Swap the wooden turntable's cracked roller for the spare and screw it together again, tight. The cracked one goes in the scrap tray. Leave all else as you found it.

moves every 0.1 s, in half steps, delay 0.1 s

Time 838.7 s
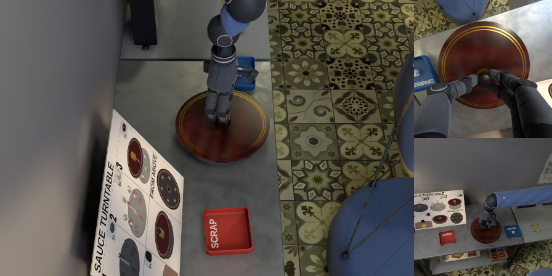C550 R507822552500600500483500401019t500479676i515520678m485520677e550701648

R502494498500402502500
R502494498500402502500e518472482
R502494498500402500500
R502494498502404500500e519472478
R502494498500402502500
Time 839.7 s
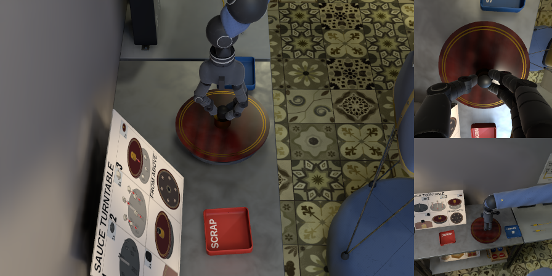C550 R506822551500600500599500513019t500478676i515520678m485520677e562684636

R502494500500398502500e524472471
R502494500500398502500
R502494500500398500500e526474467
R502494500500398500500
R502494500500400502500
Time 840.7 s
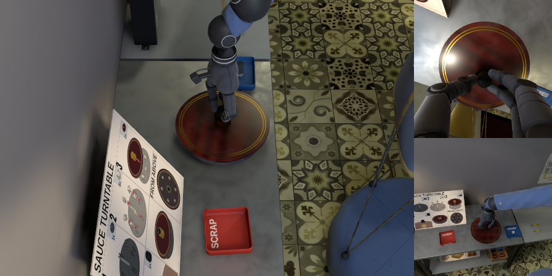C550 R507822550500600500453500588019t500478676i515520678m485520677e577671617

R502494500500408502500e502498496
R500494500500420502500t500523490i500481493m500483494e473516539
R500494500500450500500t500509497i500493498m500493498e468522542
R500492498t500499500i500501500m500501500e478516528
R500492498t500498500i500502500m500502500
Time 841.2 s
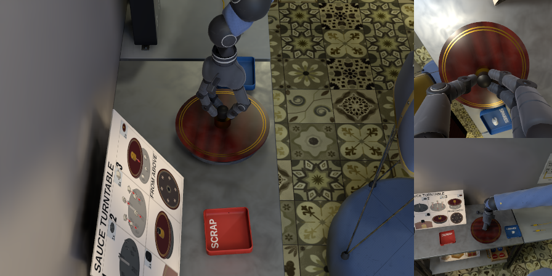C550 R507822551500600500412500548022t500477677i515521678m485521678e574673622

Rt500498500i500503500m500503500
Rt500498500i500504500m500504500
Rt500496500i500505500m500506500
hold
R502498498500508500500i500503500m500503500e484514514
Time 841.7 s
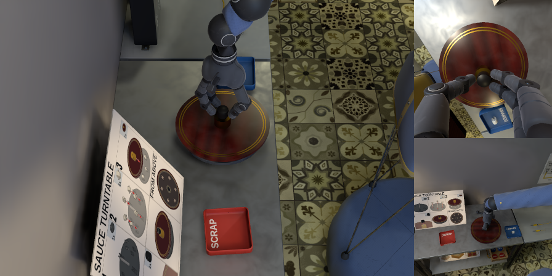C550 R507821551500600500413500549033t500472677i515526678m485527678e574673622

R502498498500532500500e465530540
R500500498500560500500
R500500498500584500500
R501498496500596500500
R501498496500600500500
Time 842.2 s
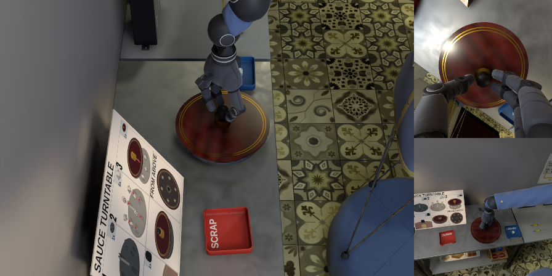C550 R507821551500600499456500590035t500471677i515528678m485528678e566680632

R500500498500602498500e469532524
R500500498500602498500
R501498496502600500500
R500498498502602500500
R500498500500602500500e475532521
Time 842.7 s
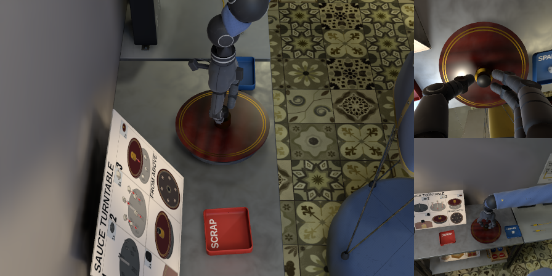C550 R507821550500600500548500588035t500471677i515528678m485528678e559688640

R500500500500602500500
R500498498500600500500
R500498500500600498500e473534519
R500498502500600498500
R502500500500598500500
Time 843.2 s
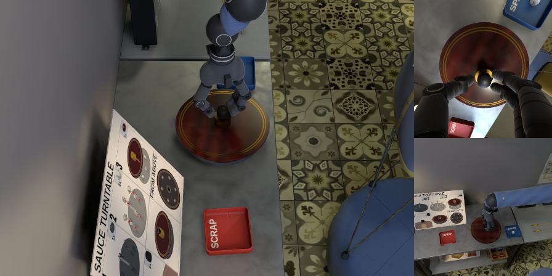C550 R506821551500600499599500511035t500471677i515528678m485528678e552697646

R504500501502596500500e480530512
R504498501502596498500
R502498496500592500500e489516505
R502500500500588500500e493510505
R504496499500584500500
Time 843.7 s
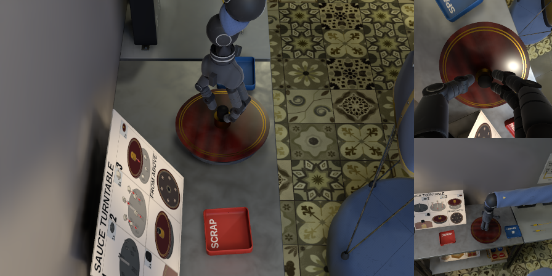C550 R506822552500600500572500430035t500471677i515528678m485528678e549702649

R504498499500588500500e482528512
R502500500500594498500
R502500498500596498500e483530510
R504498499500596500500
R504496497500598500500e485528508
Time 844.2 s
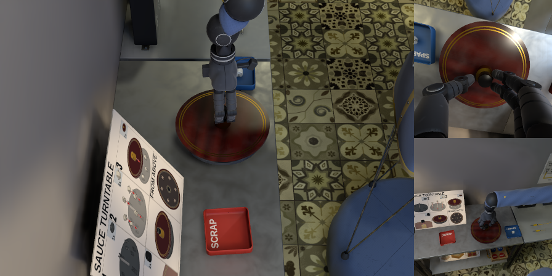C550 R507822552500600500492500400035t500471677i515528678m485528678e545709652

R504498497500598500500
R504500497500594500500t500505500i500495500m500496500e490518503
R502500496500588500500e514474488
R502496496500574500500t500505500i500495500m500496500e522456483
R504496497500542500500t500505500i500499500m500496500
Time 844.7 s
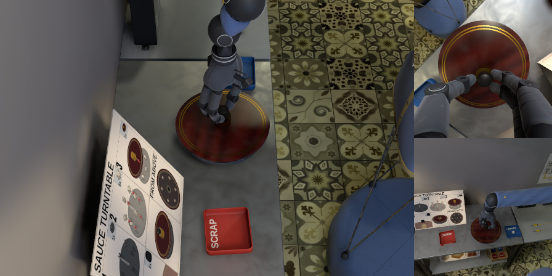C550 R507822551500600500421500439027t500475677i515524678m485524678e546707651

R502498498500514500500t500505500m500496500
R500500500t500501500i500499500m500501500
Rt500512495i500489496m500492497
Rt500523490i500480493m500484494
Rt500525488i500479492m500481493
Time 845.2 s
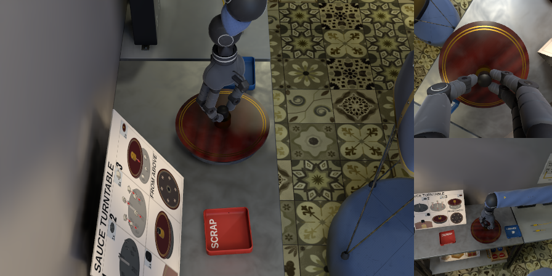C550 R508822551500600500417500444021t500478676i515523678m485521677e546707651

R502496498500494500500t500520491i500483494m500487495
R500496498500472500500i500483494m500487495e506492497
R500496500500446500500
R500496500500422500500t500522491i500481494m500486495e511480489
R498496500500408500500t500526488i500478492m500482493
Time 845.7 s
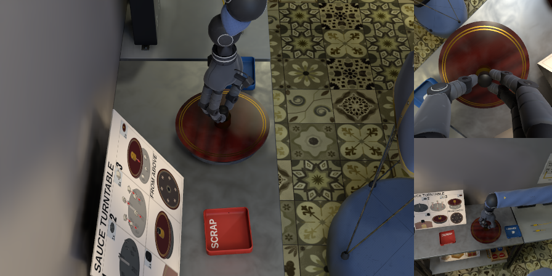C550 R507822552500600500443500418020t500479676i515522678m485521677e548704650

R498496500500404500500t500529486i500475490m500480492e516472484
R498496500502404500500
R498496498502402502500t500528486
R498496498500402502500e518472482
R498496498500402500500
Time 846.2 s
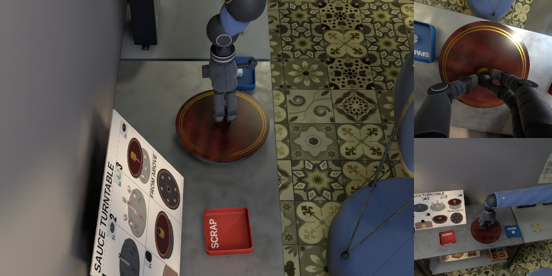C550 R506822552500600500530500405019t500480676i515522678m485521677e553696646

R498496498500402500500e519472474
R499496496500404502500
R499496496500402502500
R499496496502398502500e522470469
R499494496502398502500
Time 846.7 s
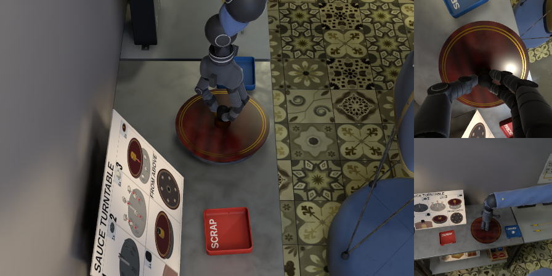C550 R506822551501600500595499468019t500480676i515522678m485521677e559688639

R501494496500398502500e524468467
R501496496500400502500
R501494496500398502500e524472467
R501494496500398502500
R501496496500398502500e527474465
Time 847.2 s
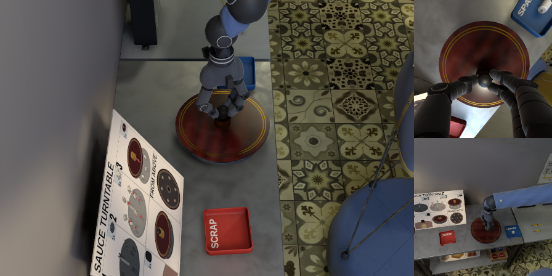C550 R506822550501600500581499559019t500480676i515522678m485521677e566680631

R501494496500398502500
R502494496500398502500e529474463
R502494496500400502500
R502494498498398502500e529478463
R502494498498398500500
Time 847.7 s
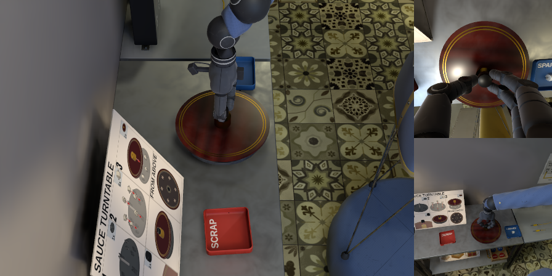C550 R507822550500600500498500600019t500480676i515522678m485521677e574673620

R502494498500398502500
R502494498500398502500
R502494498500404502500e512492481
R500496498500412500500e483510522
R500494498500436500500t500514495i500487496m500489497e468520542
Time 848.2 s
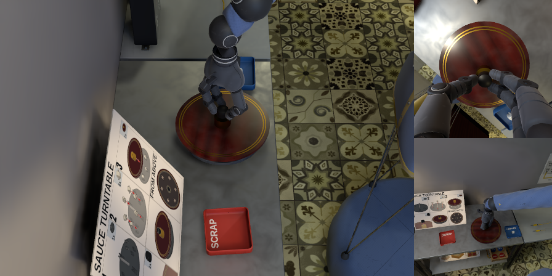C550 R508822551500600501419500559019t500480676i515522678m485521677e578670616

R500494498498472500500t500500501i500499500m500499500e475518537
R501494496t500499500i500502500m500502500e485512520
Rt500498499i500503500m500503500e491508507
Rt500497499i500503500m500504500
R501496496t500495500i500504500m500504500
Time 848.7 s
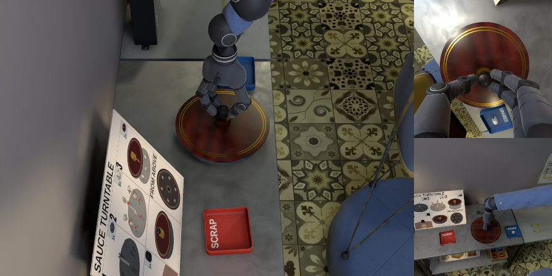C550 R508821550500600500413501549026t500476676i515525678m485524678e575672621

Rt500495500i500503500m500505500
hold
R502498498502504500500t500498500m500501500e489508507
R500498498502526500500e468524532
R500498498500552500500
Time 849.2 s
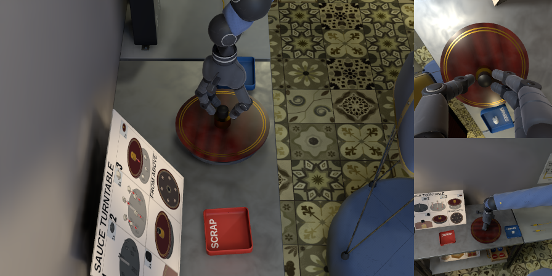C550 R508821550500600500417500556035t500471676i515528678m485528678e573674624

R498500498500576500500
R501500496500592500500
R501498494500600500500
R498498498502602500500
R498500498502602498500e469532522
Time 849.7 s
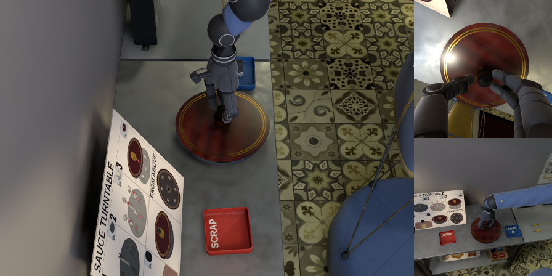C550 R507821550500600500487500599034t500471676i515528678m485528678e564682634

R498498498500602498500
R498498500500602500500
R500500500502602500500e473532523
R500498500502602500500
R500498498502600500500
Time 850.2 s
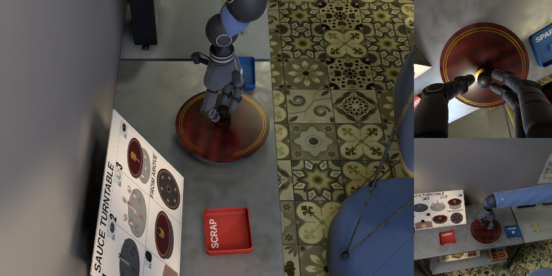C550 R506821550500600500574500567034t500471676i515528678m485528678e557690641

R502498500500600500500e475532521
R502500500500600500500
R502498500500598500500
R502500500500596498500e478532513
R502498500500598498500
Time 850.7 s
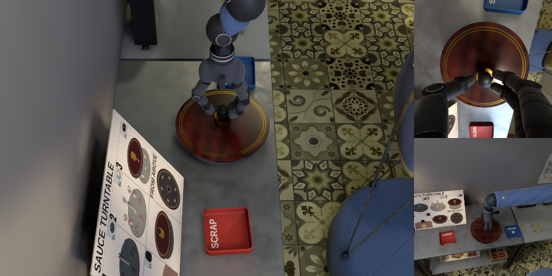C550 R506821551500600499598500481034t500471676i515528678m485528678e551699647

R502498500502594500500e485522508
R502498498502588500500e492512503
R504498499500584500500
R504498499500588500500e486524512
R502498500500594498500
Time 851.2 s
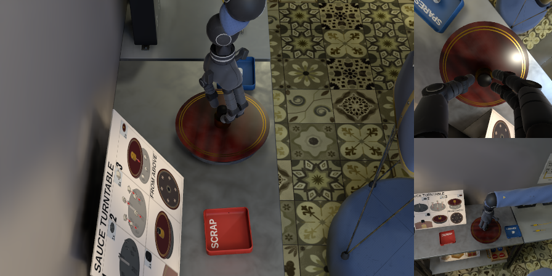C550 R506821551500600500550500413034t500471676i515528678m485528678e548704650

R504500499500596498500e481530510
R504500499500596500500
R504498497502596500500
R504498497500596500500e485528506
R502498496500598500500t500501501i500497500m500499501
